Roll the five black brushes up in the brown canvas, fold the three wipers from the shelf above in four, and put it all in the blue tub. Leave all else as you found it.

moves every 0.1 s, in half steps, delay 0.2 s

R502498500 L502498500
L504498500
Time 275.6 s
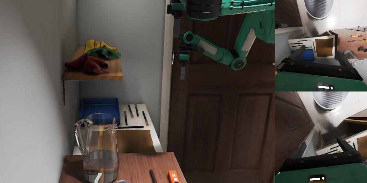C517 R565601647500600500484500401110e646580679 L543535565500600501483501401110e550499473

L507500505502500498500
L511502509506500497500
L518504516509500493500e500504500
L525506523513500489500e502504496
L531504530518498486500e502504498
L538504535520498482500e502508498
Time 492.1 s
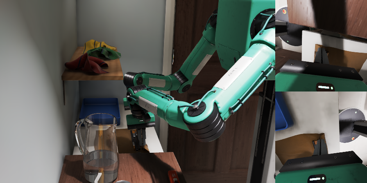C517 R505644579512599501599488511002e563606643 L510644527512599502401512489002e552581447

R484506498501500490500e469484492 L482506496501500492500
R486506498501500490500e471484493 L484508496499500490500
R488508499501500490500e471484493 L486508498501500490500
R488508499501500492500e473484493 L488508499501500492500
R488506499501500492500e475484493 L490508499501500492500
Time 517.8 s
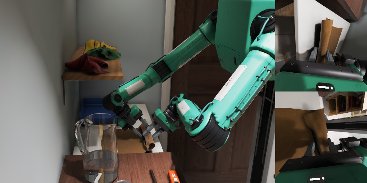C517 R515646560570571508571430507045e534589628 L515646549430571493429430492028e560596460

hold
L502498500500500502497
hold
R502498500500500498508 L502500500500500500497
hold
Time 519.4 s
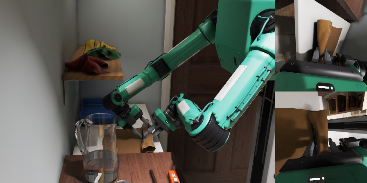C517 R515646560570571507571430508055e532586629 L515646549430571493429430492015e560596460

R494488499e486484498 L502498500500500500508
R490484499e482478496 Le494494501
R486482500e480476496
R483480504e478470499
R480480512e477466505 L502498500
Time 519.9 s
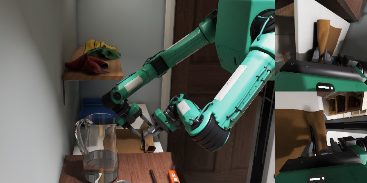C517 R514644560570571508571430507060e529582630 L514646549430571493430429492015e560596460

R476476519e477462509
R475478523e477462509
R480482520e481468506
R488486513e488478503
R495492505
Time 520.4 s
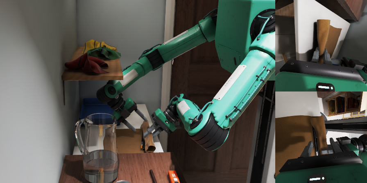C517 R508638564570571508571430507060e523573632 L515646549430571493429430492015e560596460

hold
hold
R504498500499500506500
R506498503499500510500
R505498505498500516500
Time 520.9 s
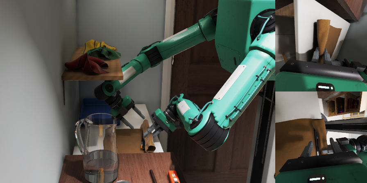C517 R506637565570571508571430507060e521570633 L514646549430571493430430492015e560596460

R505500505497500522500
R507500507497500528500
R509500507496500532500
R509500509496500534500
R507498509496500532500
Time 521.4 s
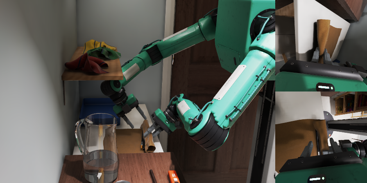C517 R507637567556582506582443509060e522568641 L514646549430571493429430492015e560596460

R507498507497500528500
R507498505497500524500
R506500503498500518500
R504498500499500512500e501492510
R504498500
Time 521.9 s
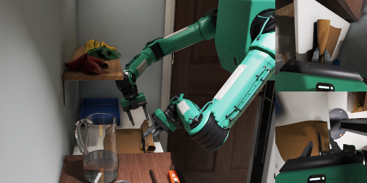C517 R509637569531595503594469510060e526566652 L514646549430571493429430492015e560596460

R502498500500500502500
hold
hold
Re508516497
Re525546495
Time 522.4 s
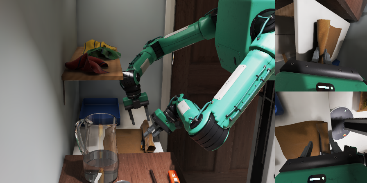C517 R509637569526597502596474511060e526565654 L514646549430571493429430492015e560596460

R502500500e537566490
Re542572487
Re543570481
Re545568475
Re546564469
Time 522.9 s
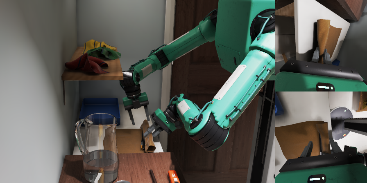C517 R509637569526597502596474510060e533577653 L515646549430571493429430492015e560596460

Re547562463
Re547560459
R502500500e546556455
Re546552451
Re535538458
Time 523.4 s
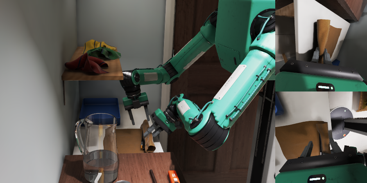C517 R509637569526597502596474510060e546595645 L514646549430571493429430492015e560596460

hold
hold
R503498510501500506500 L502500500500500498500
R504496519501500510500e500490532 L502500500501500494500
R505494527500500516500e498480552 L502498500501500490500
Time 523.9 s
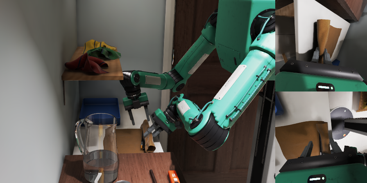C517 R509637569525597502596475510060e554603637 L514646549430571493429430492015e559596461

R504492533500500520500e500474566 L502498500502500486500
R508494535497498524500e506474571 L502500500502500482500
R508492533497498528500e518480567 L502500500503500478500
R509492527497500528500 L502500498501500474500
R510494517497500526500 L502498498502500470500
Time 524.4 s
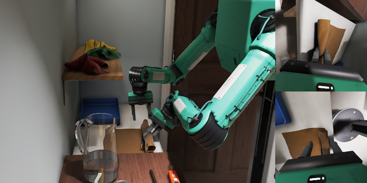C517 R510636578507600501599493511060e555598652 L515647549440580494421440491015e559595460

R509496509499500526500 L502500498504500468500
R510496503499500524497 L502500498506500468500
R508496499497500522500 L502500498504500468500
R508496499497500522500 L502498500504500466500
R508496501498500520500 L500496500504500466500
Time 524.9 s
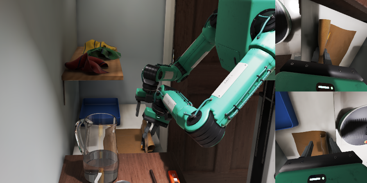C517 R512635581483598499598517511057e562597663 L515647549465594496407465490015e556593460

R508498499498500518500 L500496498504500468500
R506498497498500518500 L502498498504500468500
R508498499498500518497 L502498500504500466500
R508496499500500518500 L500498500504500466500
R508496497500498518500 L500498498504500468500
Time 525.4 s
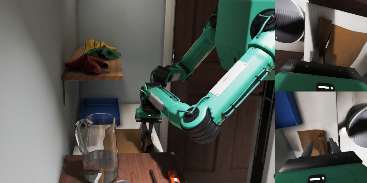C517 R514634581465594497593535510057e568597667 L515647549497600499401497490015e553591463

R509496493498498518500 L500496498504500468500
R509496491498500520497 L500496500504500468500
R511494489498500520500 L500496498504498468500
R512496485498500518500 L502496500504500468500
R510496483498500520500 L500496498504500468500
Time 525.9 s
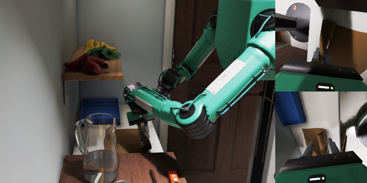C517 R516634580449586495585551510051e573597670 L514646549528596503405528490015e550590468

R511496477498500520500 L500494498504500468500
R512496469498500518500 L500494498504500468500
R511496459498500516500 L500494500504500468500e474478535
R509498459499500512500 L498496498503500472500e470472529
R507498461501500510500 L498496498503500476500
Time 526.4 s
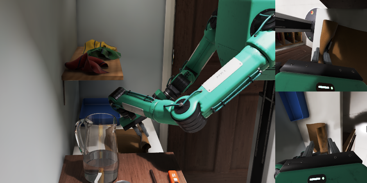C517 R518633573435576493575565508051e578601667 L514646549556582506418557492015e547589477

R504498466501500508500 L500496498502500482500e487488523
R506498470499500506500 L502496498501500490500
R504498482 L500496498500500496500
L502496500500500498500
hold
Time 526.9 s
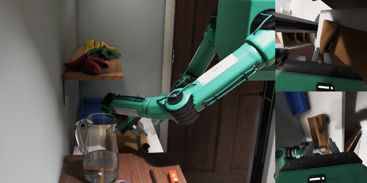C517 R519633564429570493570571508051e578607658 L514645549570571507429570493015e542584483

hold
hold
hold
hold
hold
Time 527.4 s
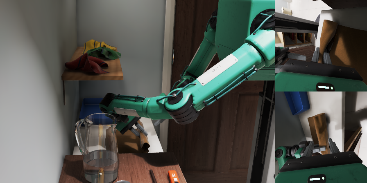C517 R519633564429570493570571508051e578607658 L513645549570571507430571493015e542584483

R491510493
R482522486
R476528483
R474530483
R477524489 L502498498
